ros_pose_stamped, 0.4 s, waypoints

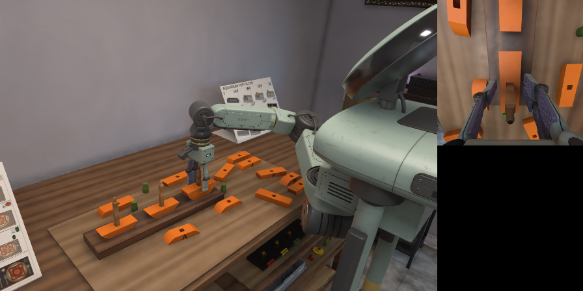R 658 44 88, 0 0 -100, 100 -3 0, 51. Base. Camera -35 686 654, 63 -66 -41, -71 -71 6
pose: {position: {x: 0.6585, y: 0.0439, z: 0.0884}, orientation: {x: -0.718, y: -0.696, z: -0.001, w: 0.001}}
gripper: {position: 0.0515}
base: {forward: 0.0000, left: 0.0000, turn_left: 0.000}

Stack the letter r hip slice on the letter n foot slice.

pose: {position: {x: 0.6211, y: -0.0277, z: 0.1161}, orientation: {x: -0.895, y: -0.447, z: -0.001, w: -0.001}}
